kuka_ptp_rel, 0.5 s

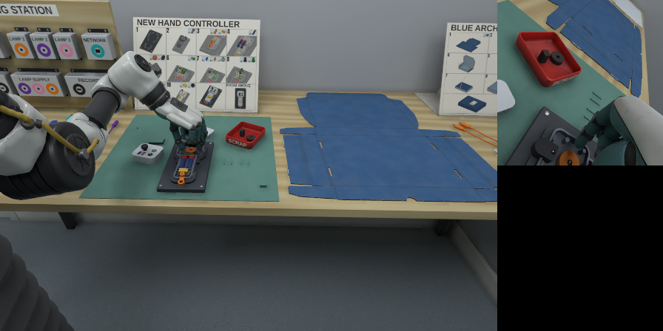R joints 18 10 74 -28 -95 95, 435 -414 39, 0 -1 -100, -16 -99 1, 18, tips 15 23 125, 15 67 125, 7 44 66, -10 42 59, -22 41 53. Torso joints 413. Base. Camera -224 -463 458, 79 -12 -60, -14 -99 1

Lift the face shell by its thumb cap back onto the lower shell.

PTP_REL {A1 0.35, A2 0.39, A3 3.17, A4 0.13, A5 -3.03, A6 -1.82}
GRIP(18.1)
SET_thumb({thumb_x -0.1, thumb_y 1.3, thumb_z 0.0})
SET_index({index_x 0.0, index_y 1.3, index_z 1.2})
SET_middle({middle_x 0.1, middle_y 0.0, middle_z 2.5})
SET_ring({ring_x 0.2, ring_y 0.1, ring_z 2.9})
SET_little({little_x -0.6, little_y -0.9, little_z 5.0})
